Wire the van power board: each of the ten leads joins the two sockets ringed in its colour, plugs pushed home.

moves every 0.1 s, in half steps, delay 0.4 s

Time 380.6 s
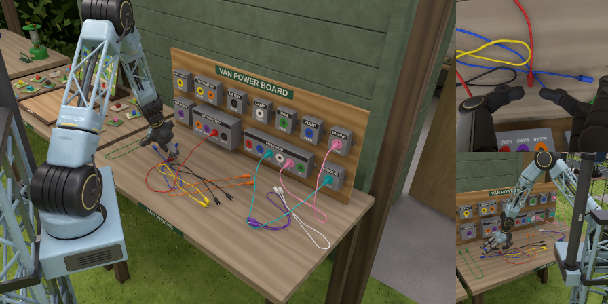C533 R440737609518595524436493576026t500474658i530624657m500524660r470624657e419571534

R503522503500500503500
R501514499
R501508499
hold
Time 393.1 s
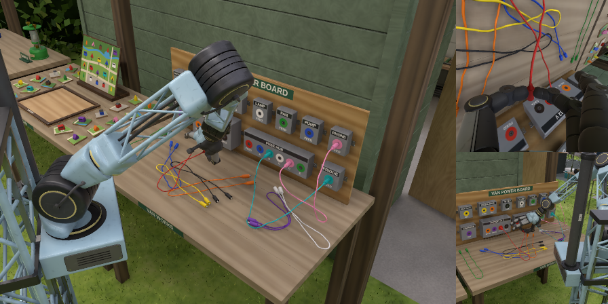C533 R483715581480576562447439559006t500482658i530592678m500511661r470592678e502586451

R582514522515490516500t500519488m500469476e539606481
R576516539511492512500
R564514550t500517489m500472479r500499500
R550514552
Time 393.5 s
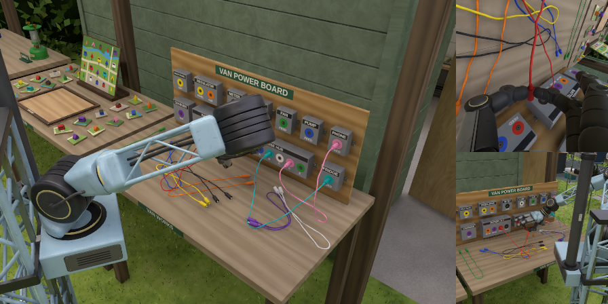C533 R495715578469568567450429550006t500482658i530593677m500511661r470594677e514607433

R540512544t500515491m500474482
R530510533i500499500m500475482
R520506522t500512494i500498501m500480487r500499501
R511504512t500511494i500499500m500481488
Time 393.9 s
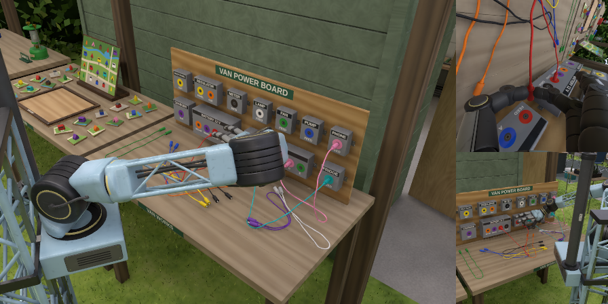C533 R511718585460560569454421541006t500482658i530593677m500511661r470593677e521626434

Ri500501500r500501500
hold
hold
hold
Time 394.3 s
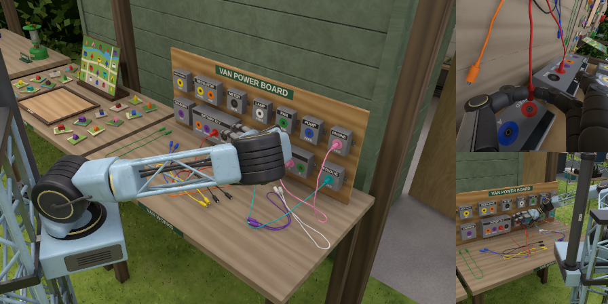C533 R517720592460560569454421542006t500482658i530593677m500511661r470592677e523630441

R501500501501502499500
R504498504503502500500
R507496505503502500500
R510498505503502500500
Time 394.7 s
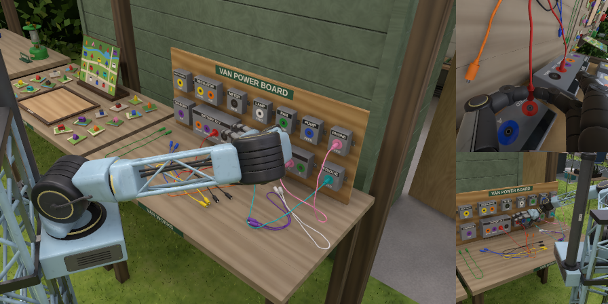C533 R518720593461560570454422542006t500482658i530594677m500511661r470593677e523630442

R508498506503502500500
R510498508503504500500
R510496508
R508498509501502499500
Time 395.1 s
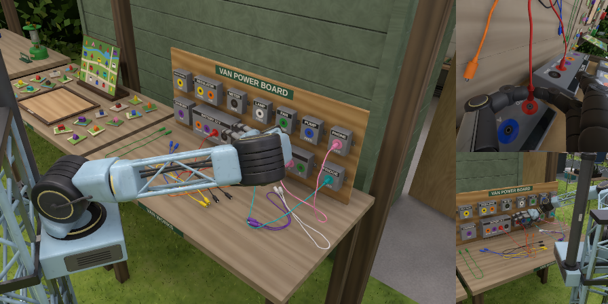C533 R519720594462559571454421541006t500482658i530594677m500511661r470593677e523631441

R507500510
R505502509
R504502507
R505502509
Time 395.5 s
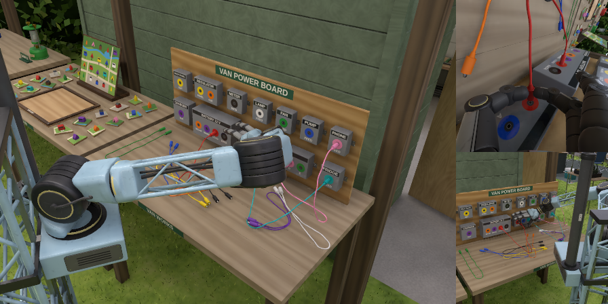C533 R521720595463558573455420541006t500482658i530594677m500511661r470593677e523633441

R507502510
R507500510t500512493i500501499m500479486r500501499
R509500510t500514492m500476484
R512498513t500516490m500473481
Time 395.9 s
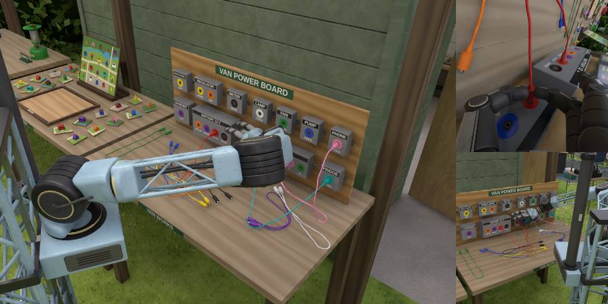C533 R522720597463558573455420541006t500482658i530594677m500511661r470593677e524633443

R513498515t500519489m500470478r500501500
R515500516t500521487m500467474
R500500500t500522485m500465471
hold
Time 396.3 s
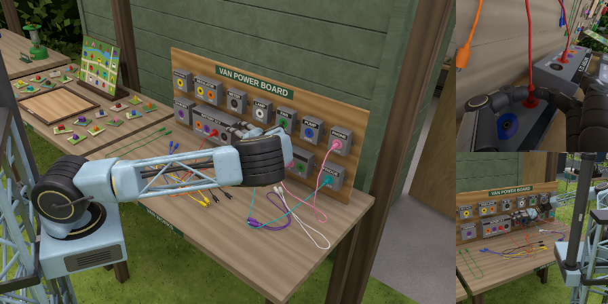C533 R523720598463558573455420541006t500482658i530594676m500511661r470593676e524634444

Rt500522485
hold
hold
hold
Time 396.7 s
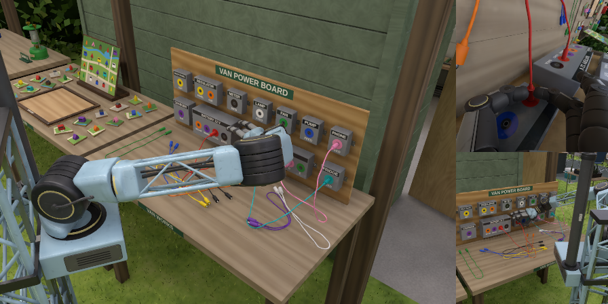C533 R524720599464558573455420541006t500482658i530595676m500511661r470595676e524634445

hold
hold
R496500496
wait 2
R496500498t500512493m500479487
Rt500499500m500499500
Rm500500501
Rt500499500m500501500
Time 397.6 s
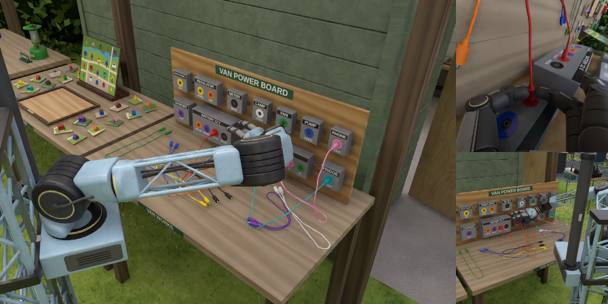C533 R524720599464558573455420541006t500482658i530595676m500512661r470595676e524634445

R497500500
R494500497t500499500m500501499
R481500482t500495500i500502499m500505499r500502499
R468498462t500494499i500514493m500507498r500515492
R458488436i500520489r500517491
R453476416499500499500t500500499m500502500r500520488
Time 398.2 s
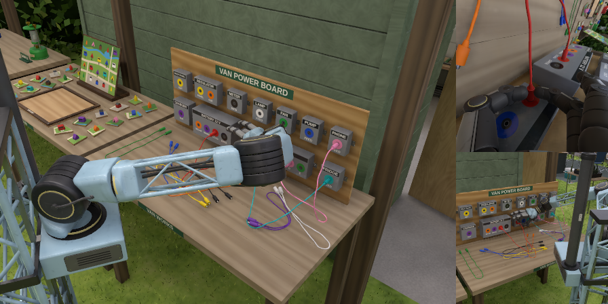C533 R523720599464558573455420541010t500480658i530595676m500513662r470595676e524634445

R461460400492494494500t500498500i500515489m500503500r500516489
R475452395485486487500t500497501i500512491m500504500r500513490
R493466398470474473500t500498501i500509492e457394474
R509490403459464461500i500505496r500504496e460404504
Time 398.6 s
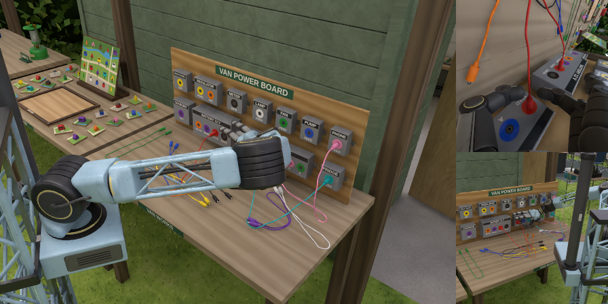C533 R516719589464558573455421541021t500475657i530609669m500520660r470608669e523631437

R525510412455462454500i500502498e457400536
R531520418457464453500t500503500m500499500e452394557
R534526418460466450500t500506500m500495500
R538530417460468447500r500504496
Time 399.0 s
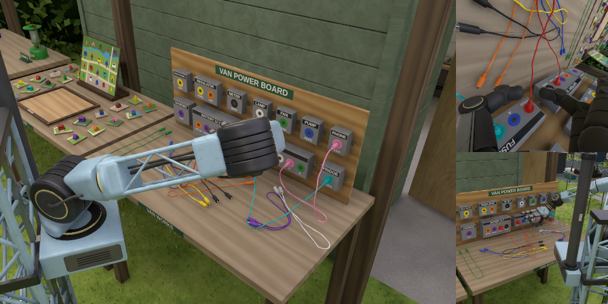C533 R512711567466573559439435545026t500474658i530623659m500523660r470623658e515612425

R553538422468474456500m500495500
R570548434479484471500t500500499m500499500
R582560466489492485500t500505497i500497503m500489495r500503498
R580560511t500499500i500501500m500499500r500505496
